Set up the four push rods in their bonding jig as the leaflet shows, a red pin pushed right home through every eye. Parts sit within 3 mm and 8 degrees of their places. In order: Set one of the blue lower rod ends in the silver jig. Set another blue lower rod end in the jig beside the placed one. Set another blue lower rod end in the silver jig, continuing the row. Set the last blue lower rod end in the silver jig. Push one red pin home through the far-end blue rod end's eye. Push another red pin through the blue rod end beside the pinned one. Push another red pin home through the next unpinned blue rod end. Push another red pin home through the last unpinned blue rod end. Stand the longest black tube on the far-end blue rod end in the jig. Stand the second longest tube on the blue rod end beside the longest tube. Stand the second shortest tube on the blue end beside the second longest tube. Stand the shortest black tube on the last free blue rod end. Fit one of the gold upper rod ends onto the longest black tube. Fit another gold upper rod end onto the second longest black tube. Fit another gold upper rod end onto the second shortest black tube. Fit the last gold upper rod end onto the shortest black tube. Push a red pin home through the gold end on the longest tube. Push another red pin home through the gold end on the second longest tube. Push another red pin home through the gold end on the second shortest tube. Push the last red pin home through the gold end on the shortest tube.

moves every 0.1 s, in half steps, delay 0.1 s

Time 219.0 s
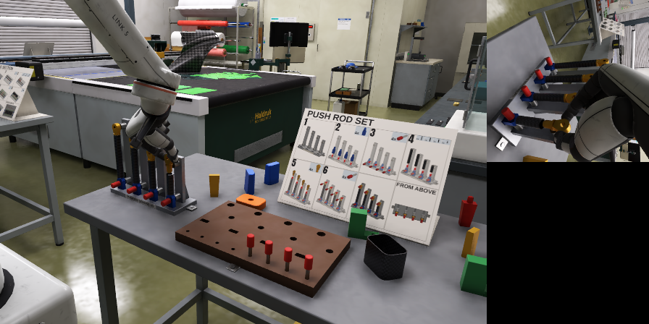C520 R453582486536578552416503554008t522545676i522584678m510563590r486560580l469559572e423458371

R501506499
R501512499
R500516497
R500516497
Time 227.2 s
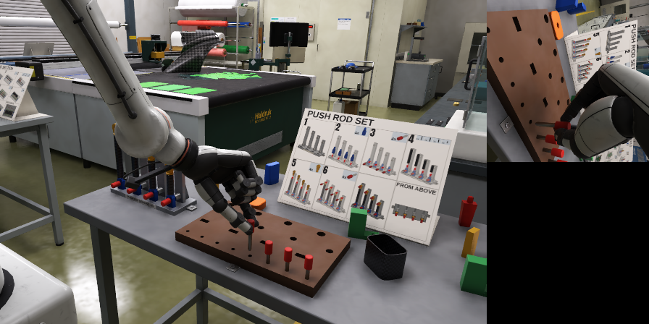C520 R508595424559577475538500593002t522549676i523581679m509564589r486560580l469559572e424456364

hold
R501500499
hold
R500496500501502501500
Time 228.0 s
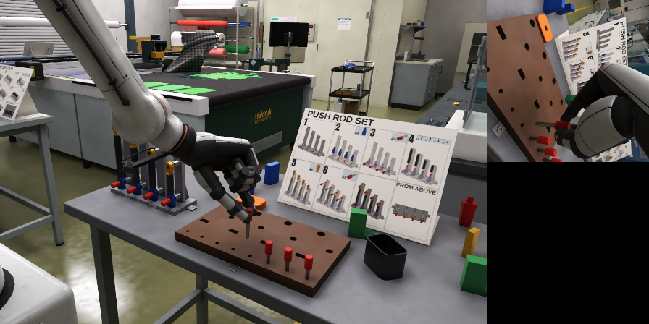C520 R507590425557579477542497591002t522549676i523581679m509564589r485560580l469559572e419455359

R459470525536526518500
R459474527536526521500
R458480532534526522500
R454484536533524524500
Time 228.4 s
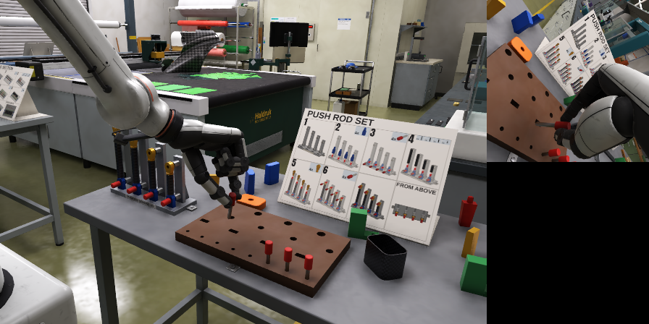C520 R497584432541591491561480577002t522549676i523581679m509564589r485560580l469559572e413453352

R451488539534526525500
R451488539533526524500
R447488540533524526500
R443488542533524526500
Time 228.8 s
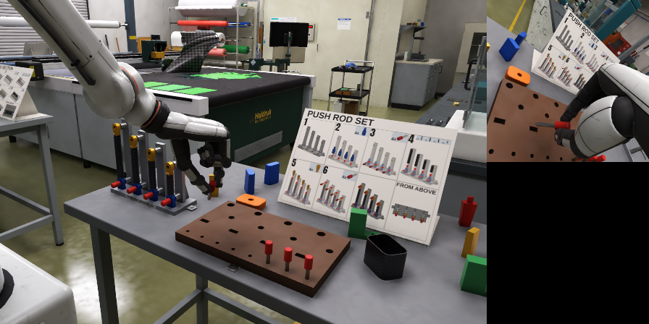C520 R485581441524597508579475557002t522549676i523581679m509564589r485560580l469559572e410453350

R438488543533524526500
R433488543532524528500
R426488542529526528500
R417488539529526528500
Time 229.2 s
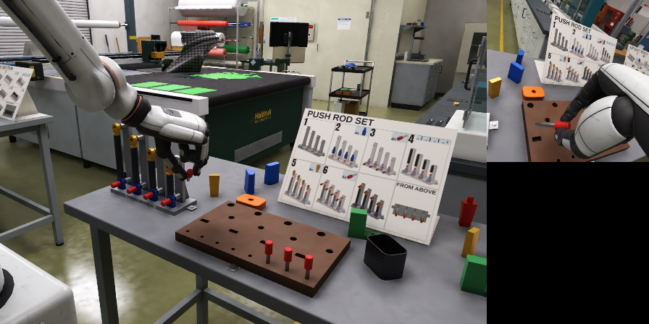C520 R471578452509595529592481535002t522549676i523581679m509564589r485560580l469559572e409453348

R409486534529526525500
R403486528526526525500
R400486528524526524500
R403488531520524520500
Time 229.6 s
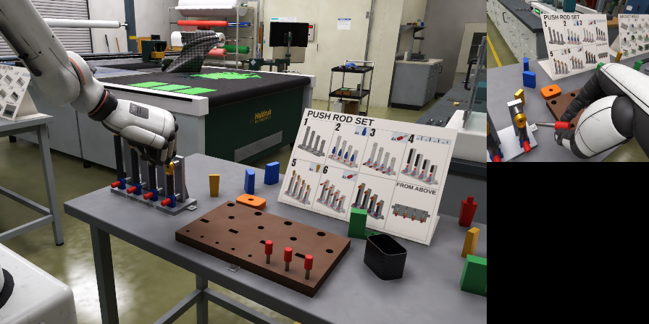C520 R451575460500587548599494511002t522549676i523581679m509564589r485560580l469559572e408453346

R403488537516524515500
R403486542514524511500
R405486547513526504500
R403486551513526501500
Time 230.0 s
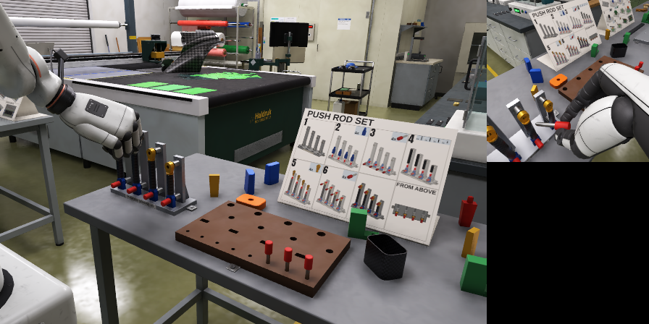C520 R430571469503580560599504490002t522549676i523581679m509564589r485560580l469559572e407453353

R402486555511526497500
R403488557511528494500
R410492558513532493500
R422498561513534490500
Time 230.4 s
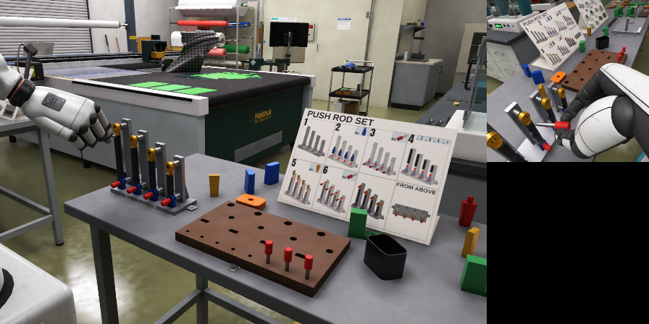C520 R409568480520573565595503468002t522549676i523581679m509564589r485560580l469559572e397458372

R447508563511532489500
R474516561510526490500
R498512551507516496500
R509504534504506499500
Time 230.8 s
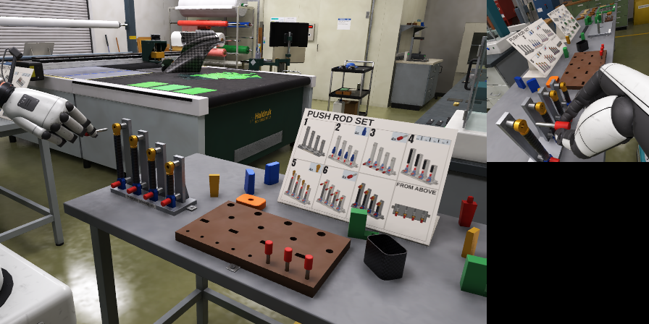C520 R398569493542566563584499445002t522549676i523581679m509564589r485560580l469559572e383471393

R510498515
hold
R503498500
hold
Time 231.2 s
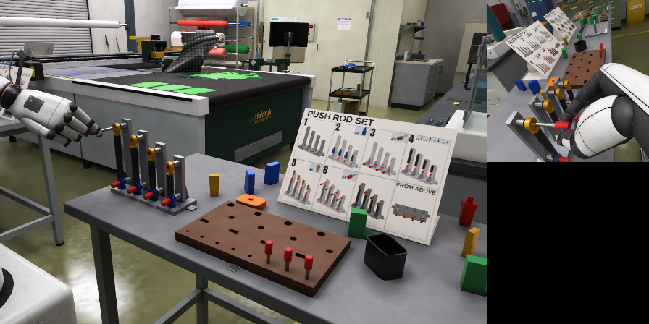C520 R399569498544565562582499443002t522549676i523581679m509564589r485560580l469559572e382475397

hold
R503496500
R503496503
R507498507
R510498510
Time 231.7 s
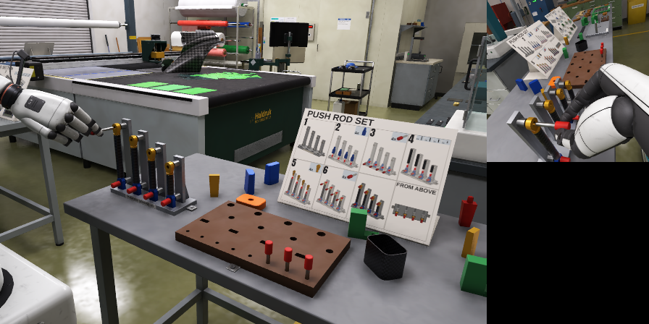C520 R399569498544564563582499443002t522549676i523581679m509564589r485560580l469559572e382475397

R512498514
R513498515
R516498518
R519498521
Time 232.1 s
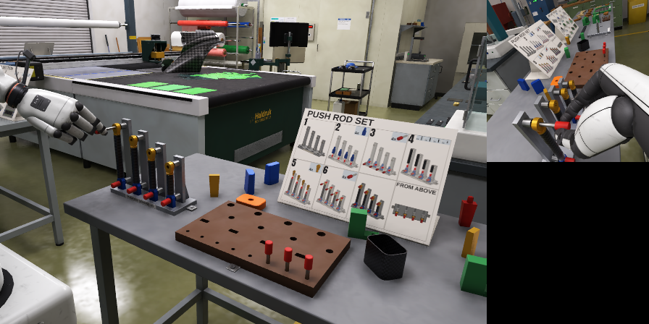C520 R402569502544565563582499443002t522549676i523581679m509564589r485560580l469559572e382476399

R519498524
R517498525
R516498521
R513498515
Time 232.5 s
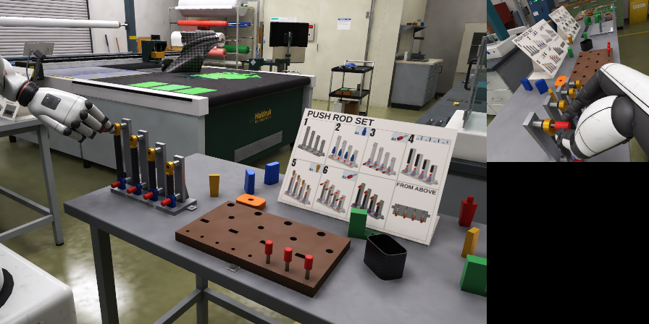C520 R405570507544565562582499443002t522549676i523581679m509564589r485560580l469559572e384478402

hold
hold
R498496493
R496496490t502513497i503485495r500501499
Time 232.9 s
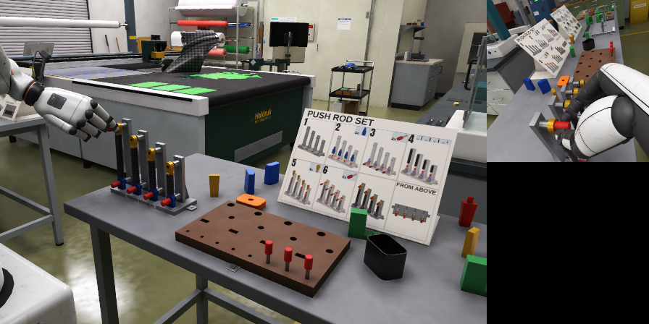C520 R407570510544565563582499443002t522549676i523581679m509564589r485560580l469559572e384479404

hold
R499498496
hold
hold
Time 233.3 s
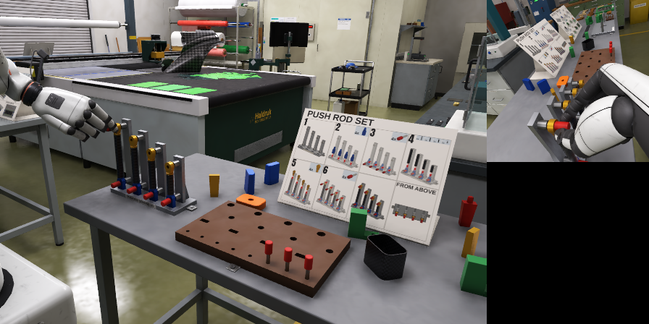C520 R406569509544564563582499443002t522549677i523581679m509564589r486561580l469559572e384478403

hold
R501498496
hold
hold
R500496497
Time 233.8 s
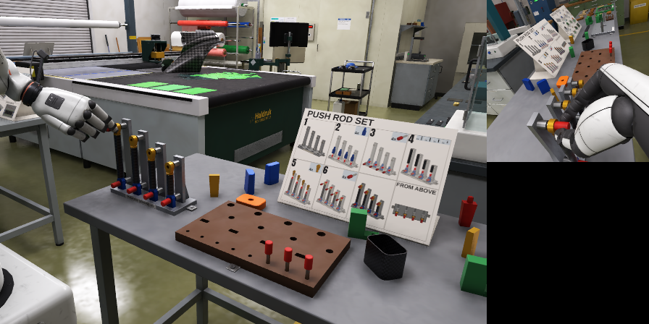C520 R406569509544564563582499443002t522549677i524581679m509563589r486561579l469559572e384478403

hold
hold
Rt502510497i501489496
Rt500503499i500496499
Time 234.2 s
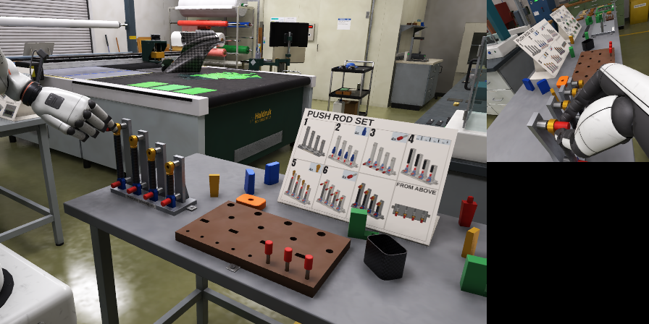C520 R406569509544565563582499443002t522549677i524581679m509563589r486561579l469559572e384478403

Rt500499500i500501500
Rt500499500
Rt500499500i500502500
Rt500498500i500502500
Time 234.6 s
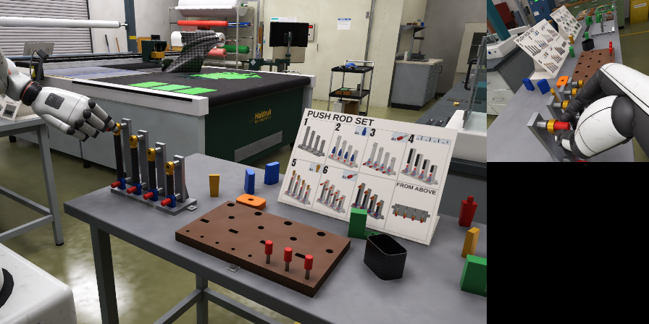C520 R406569509544565563582499443005t521547677i523582679m509563589r486561579l469559572e384478403

Rt500495500i499507500m500499503r500499502l500499502
R497492489t500490500i498511500r500496504
R485476472t500487499i498514499m500499510r500498508l501497507
R482464455499498499500t500492499m500499506r500499506l501498504
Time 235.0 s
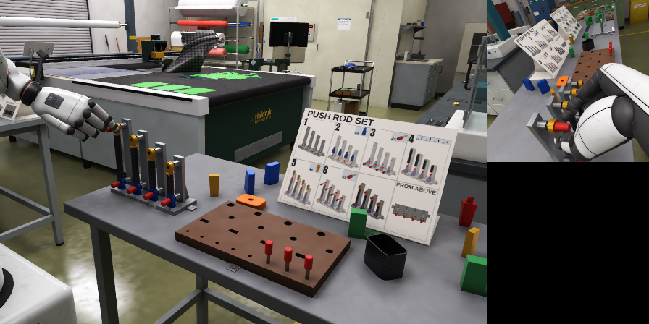C520 R406569508544564563582499443013t521542677i522589679m509563591r486559582l469558574e384478402

R491462444494498500500r500500504l501497505
R519474440486496500500m499498505r500500503l501498504
R554492441473492499500r500500503
R583508444465490502500m500499505r500500503l501500502
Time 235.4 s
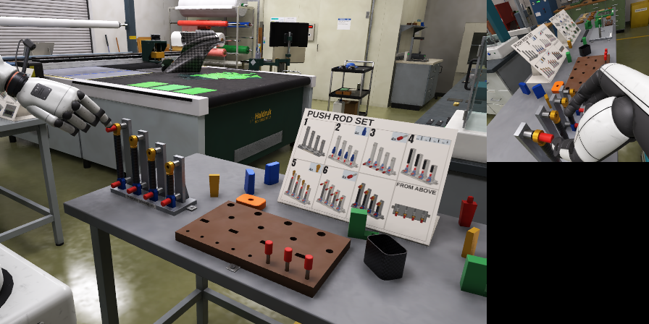C520 R404562497542567561584497446025t521534676i521599678m509561599r486557589l470554581e386470393

R591514446463490503500m500501503r500500503l500501502
R591516446465492502500r500500503
R590516448465494502500m500502502l500501502
R588516449466494503500
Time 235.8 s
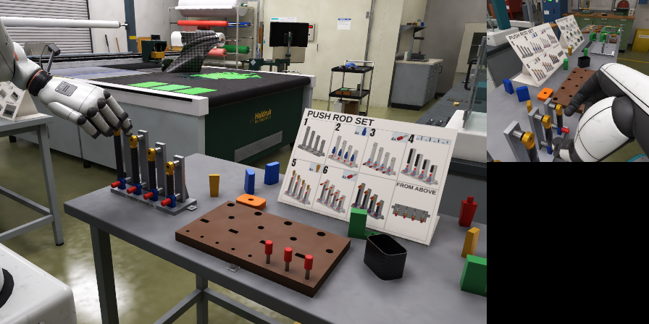C520 R423566485536582545588485455025t521533676i521600678m509560604r486557593l470555584e395463385

R590516448466494503500
R590516448467496502500
R590518448469496503500
R588518446468494505500
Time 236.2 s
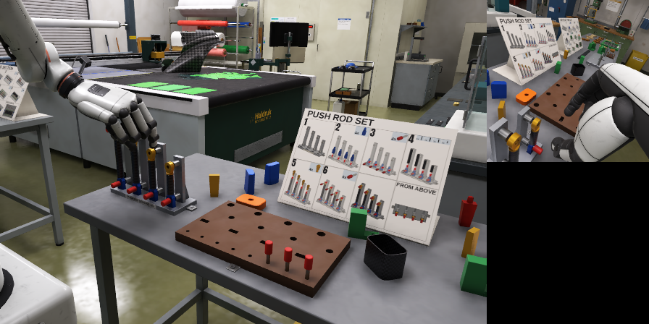C520 R442570473532592524591478465026t521533676i521600678m509561605r486557594l470555585e403460381

R590520445468494505500
R590520445469496506500
R588520444468496508500
R585520446468494508500
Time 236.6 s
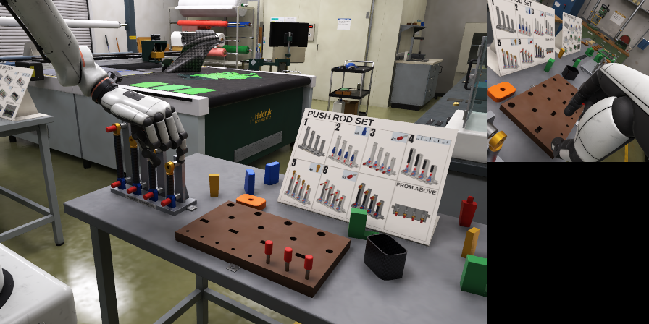C520 R460576460526597503594475475026t521534676i521600678m509561605r486557594l470555585e409460379

R587522445468494508500
R588524444468496508500
R587524445468496508500
R585524446468494510500
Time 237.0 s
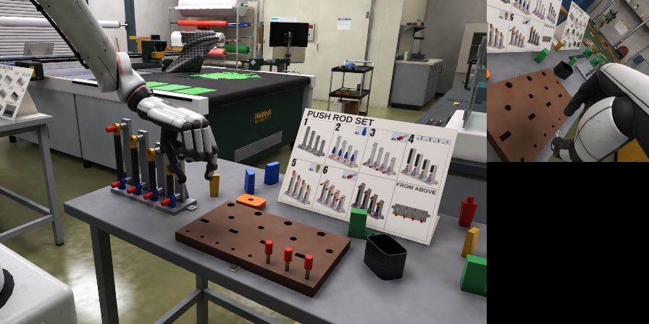C520 R476580449520596483596478484026t521534676i521600678m509561605r486557594l470555585e416461381

R587526445469492512500
R587526445469492512500
R587526442469492512500
R585524444470492513500
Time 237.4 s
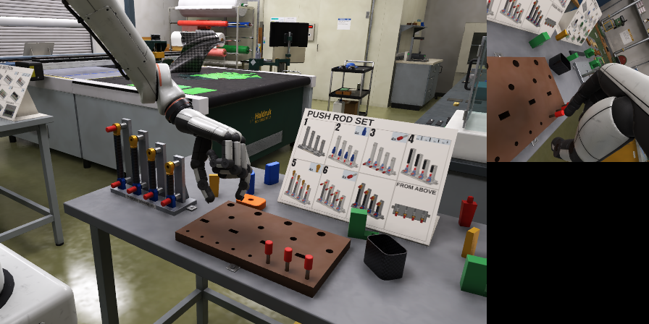C520 R494585436512591460599485494026t521534676i521600678m509561605r486557594l470555585e425464386

R584526445473492513500
R576524451476492513500
R557518461482494510500
R536510474489496506500
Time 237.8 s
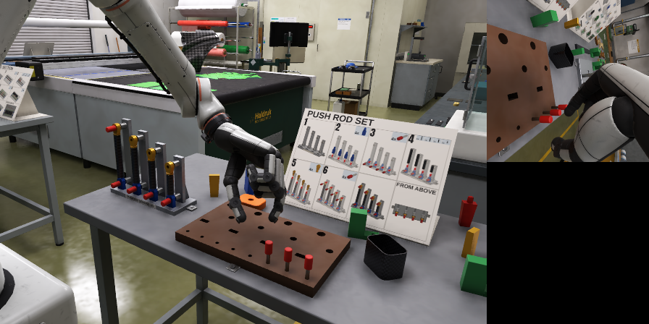C520 R514591422503580440600498502026t521534676i521600678m509561605r486557594l470555585e437470390

R518504487
R504500496499498499500
R500498500500498497500
hold
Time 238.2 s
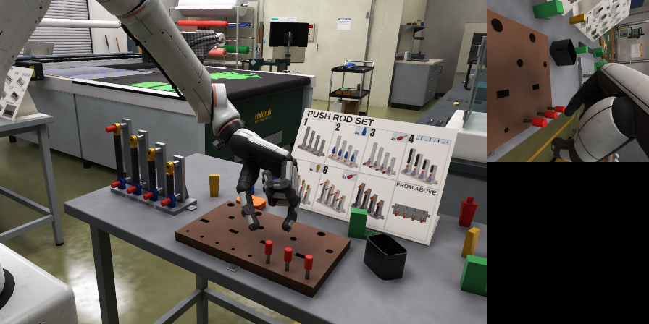C520 R519593419501576435600502504026t521534676i521600678m509561605r486557594l470555585e440472391

hold
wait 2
R499500499
hold
hold
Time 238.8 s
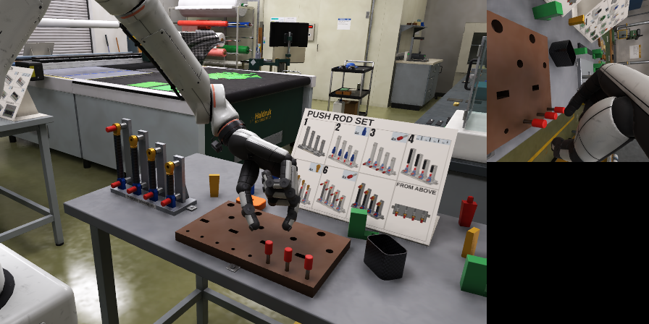C520 R519593419502576436600501505026t521534676i521600678m509561605r486557594l470555585e440472391

R499498499
hold
R499500499i500499500
R499516499t500503500i500496500
R499536499
R499542499t500503500i500496500
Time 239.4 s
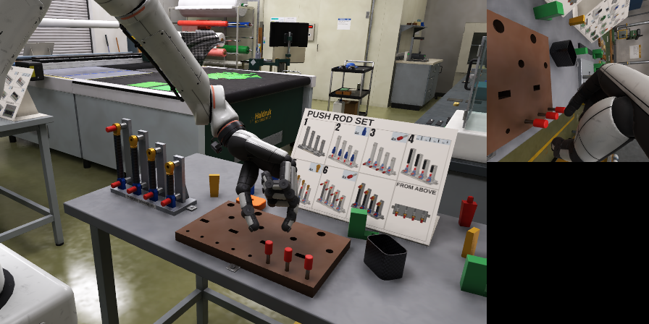C520 R519594419502576436600501505025t521534676i521599678m509561605r486557594l470555585e440473391

R499538499t500503500i500496500
R499532499i500496500
R500528497t500503500i500495500
R500516497i500495500
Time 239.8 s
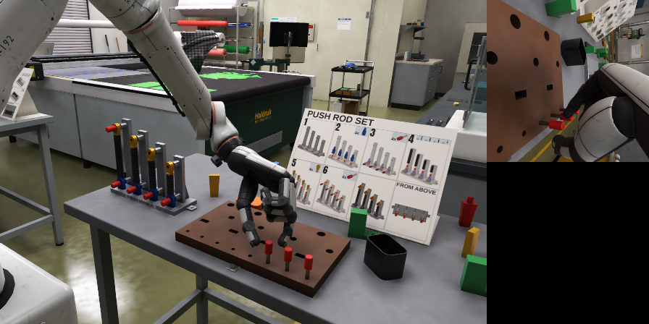C520 R519603419502576435600501504018t521538676i522594678m509561605r486557594l470555585e443477395

Rt500503500i500495500
Rt500503500i500495500
Ri501495500
Rt500503500i501495500
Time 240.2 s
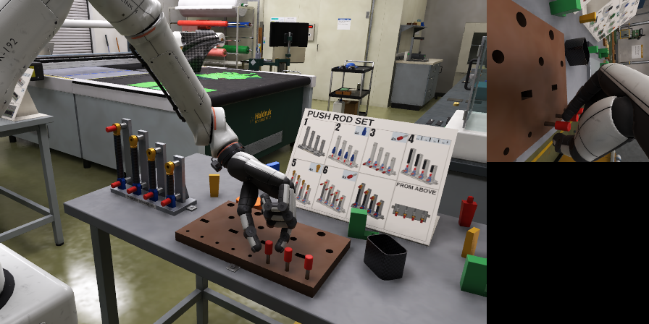C520 R519605419502576435600501505012t522541676i522588678m509562605r486557594l470555585e443478396

Rt500503500i501495500
Rt500503500i500495500
Rt500503500i500495500
Rt499503500i500495500
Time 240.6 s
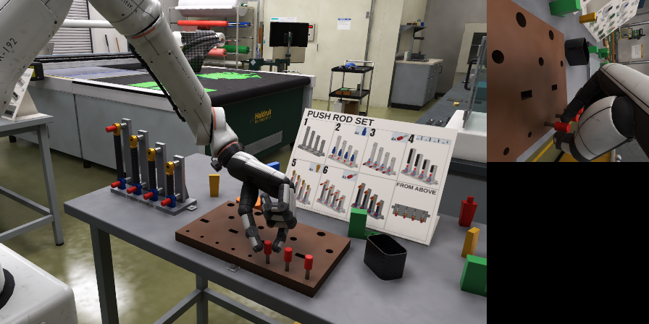C520 R519605419502576435600501505006t522545676i523581678m509562605r486557594l470555585e443478396

Rt499501500i500497499
Rt500506498i501493497m500500498r500500498l501500498
Rt501512496i502488495m500499495r500500496l501501496
Rt501513496i502487495r500500496
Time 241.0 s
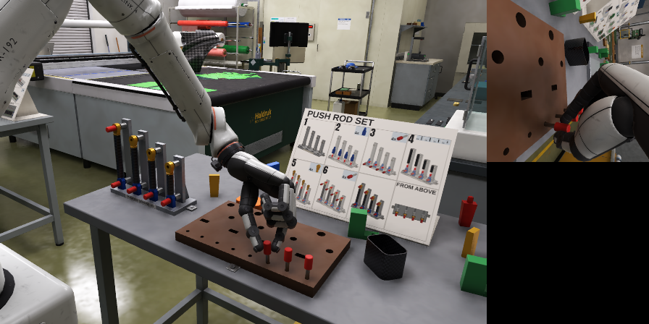C520 R519605419503576436600501505004t521545676i523579678m509562605r486557593l470555584e443478396

R499496499t501513497m500500495r500500496l501501496
R499484499m500500495r500500496l501501497
R499470499r500501496l501501497
R499462499i502488496m500500496r500501496l500501497
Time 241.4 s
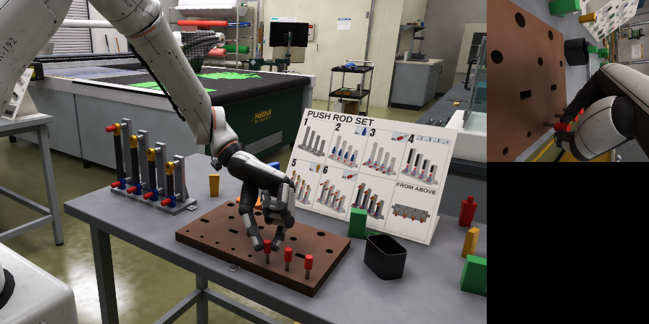C520 R519604419503576436600501505002t521546676i523578678m509561598r486557588l470557579e443477395

R499458499m500500496r500501496l500500497
R500454497t502513496m500500496r499501496l500501497
R500452497m500501496r499501496l500501497
R500468497
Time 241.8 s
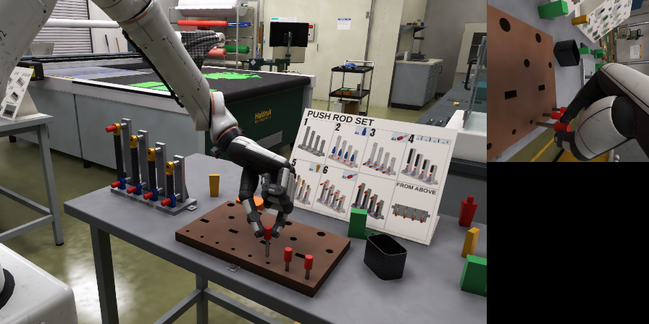C520 R519596419503577436600500505002t521547676i523578678m509562593r486558583l470558575e440473392

R499488499t503512497m500502498r500502498l500501498
hold
hold
R480480506510504493500
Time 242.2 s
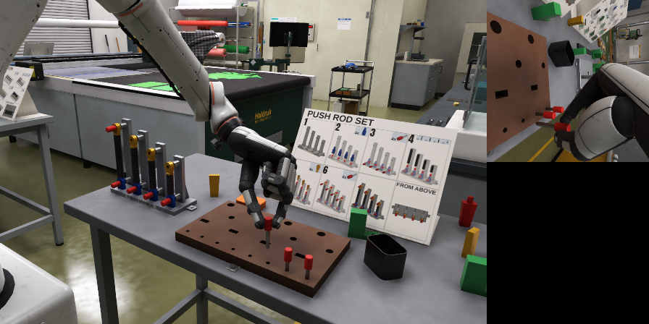C520 R519591419503576436600501505003t521547676i523578678m509564590r486560580l469560572e439471390

R458462518520508486500
R433454532525508480500
R416462541529508478500
R406472545532508478500
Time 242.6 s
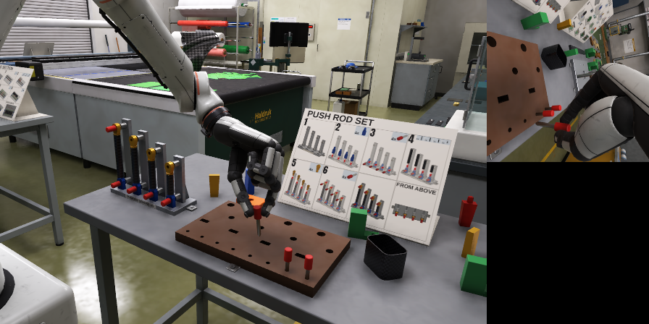C520 R511586424508583445600491500003t521546676i523578678m509564590r486560580l469560572e432466386

R404482544531506483500
R403486545529504484500
R402486544531504485500
R402486544534504488500
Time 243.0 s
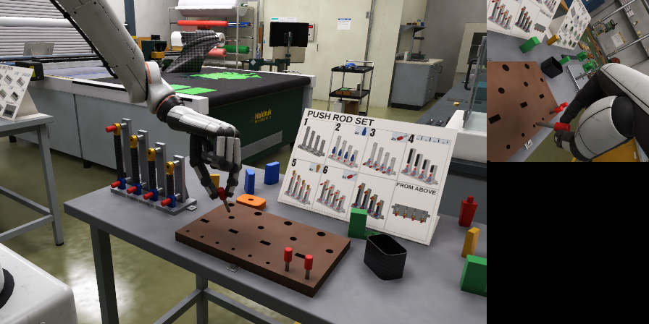C520 R491582435520592466597476492004t521546676i523578678m509564590r486560580l469560572e420461380

R403488542535504490500
R403488542534502491500
R403488542535502492500
R404488544537502494500
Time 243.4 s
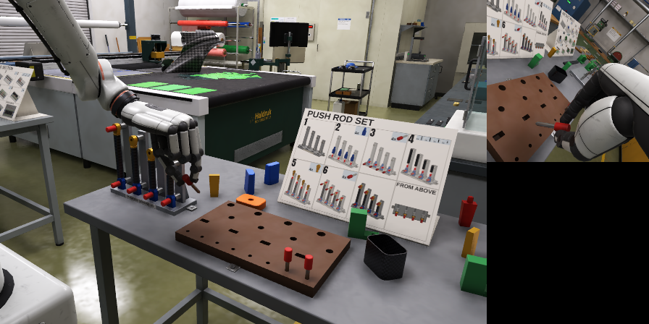C520 R470579446530595490594469483003t521546676i523578678m509564590r486560580l469560572e411458376

R406490542538502495500
R406492542538500498500
R404490544540500499500
R406490545540502499500t504513496m500500499r499501499
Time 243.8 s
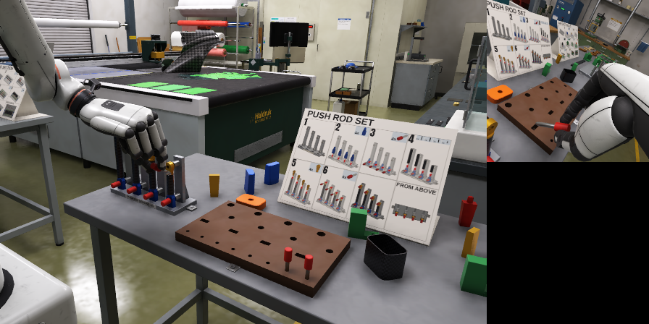C520 R450576457535592517592470473003t521546676i523578678m509564590r486560580l469560572e405458375

R406490545540502502500
R406492545541504504500
R409492545543504505500
R417498548540506505500
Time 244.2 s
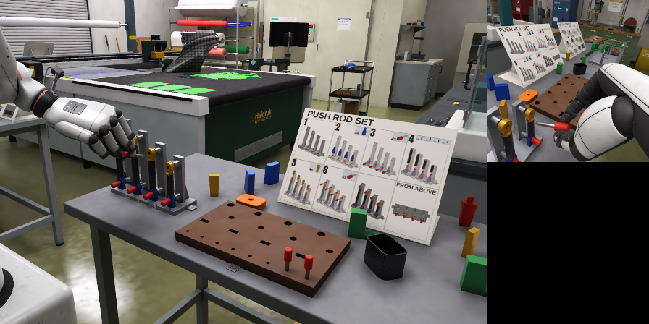C520 R429574468537582543590479463003t522547676i523578678m510564589r485561579l469560572e398459377

R430502552537510508500
R454510556534514508500
R478516554528514505500
R496512544518508504500
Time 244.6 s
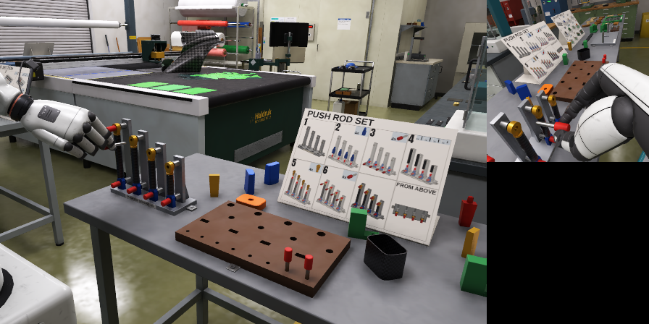C520 R415574480539569561587494451003t522547676i523578678m510564589r485561579l469560572e390464385

R508504532
R507500515503500503500
hold
hold
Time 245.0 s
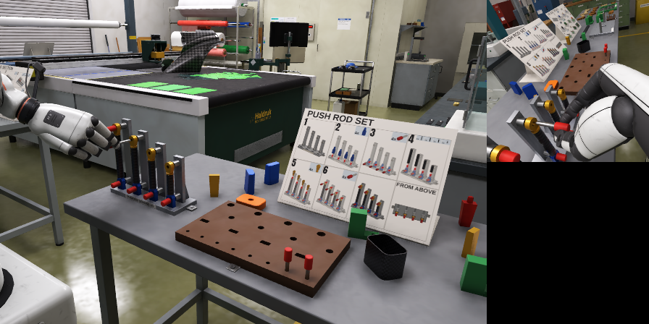C520 R415576488541565565585499447003t522547676i523578678m510564589r485561579l469560572e389468391

R501498499
hold
hold
R503498497
hold
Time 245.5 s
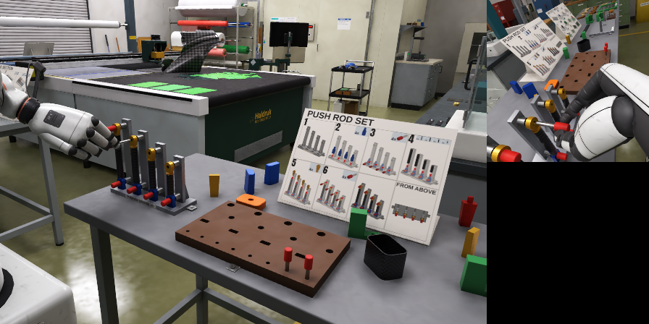C520 R415576488540565565585500447003t522547676i523578678m510564589r485561579l469560572e389468391

hold
hold
R503498500500496500500
R503498500500494500500
R504498499
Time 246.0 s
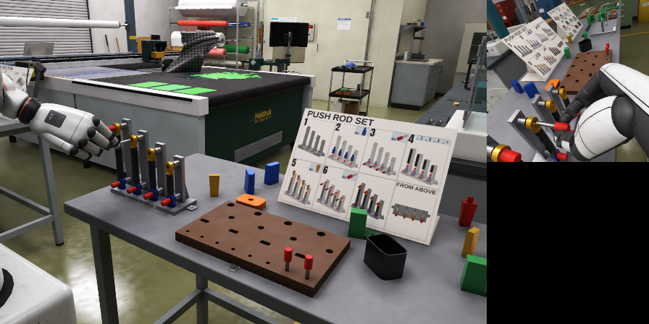C520 R415576488539565565586499449003t522547676i523578678m510564589r485561579l469560572e389468391

R504498501501498499500
R507498507
R510498510
R513498513
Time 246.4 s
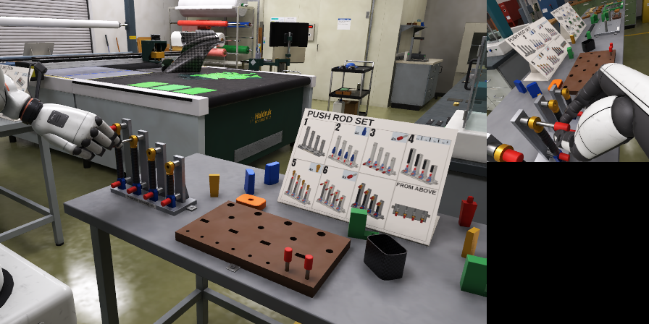C520 R416575490539564566587499450003t522547676i523578678m510564589r485561579l469560572e390468391

R513498515
R514498520
R516498521
R519498524
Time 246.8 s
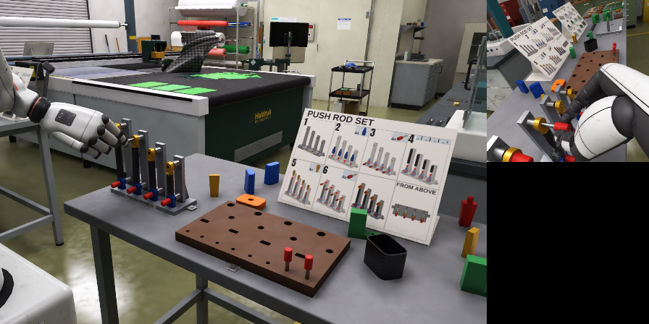C520 R419576494539564566587499450003t522547676i523578678m510564589r485561579l469560572e390469393

R519498524
R514498520
R510498513
R506498506
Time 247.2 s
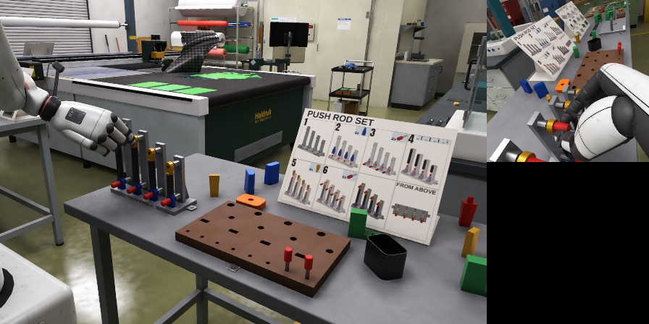C520 R422576499539564566587499450003t522547676i523578678m510564589r485561579l469560572e391470396

hold
R498496493
R497496489
R497498492
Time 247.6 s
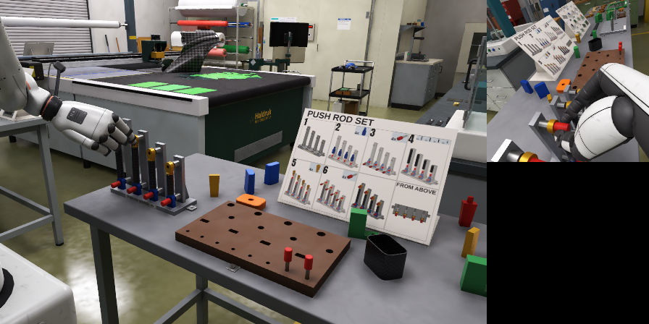C520 R422576499539564566587499450003t522547676i523578678m510564589r485561579l469560572e392471396

hold
hold
hold
Rt501507498i501494498
Rt500501500i500499500
